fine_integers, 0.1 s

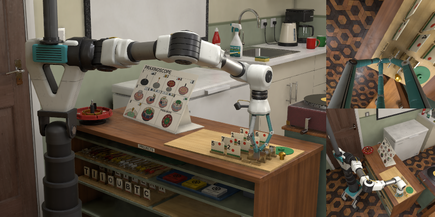R 113 -785 891, 0 0 -100, 90 -44 0, 0, tips 0 -9 199, 5 3 198, -4 3 199. Base. Camera -1827 -902 1543, 94 24 -25, 24 -97 0
11274,-78488,89092,26601,16663,-42,39,0,-914,19868,499,335,19814,-363,289,19866,0,0,0

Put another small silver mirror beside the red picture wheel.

11783,-77773,95551,26387,17015,-34,118,0,159,19540,-765,-423,19261,882,-595,19217,4,13,-2
